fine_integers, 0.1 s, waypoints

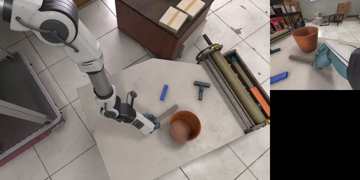R 738 -599 19, 62 -1 -79, -3 -100 -1, 3, tips 17 35 124, 16 61 125, 6 45 62, -10 42 56. Camera 518 -749 969, 23 31 -92, 81 -59 0
73798,-59906,1946,29661,-453,10233,280,1652,3486,12405,1573,6057,12535,633,4476,6241,-994,4230,5617

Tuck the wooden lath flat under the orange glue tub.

73929,-61064,1908,29880,-131,9655,0,1851,5236,11804,1871,4208,11836,630,4478,6232,-994,4328,5618
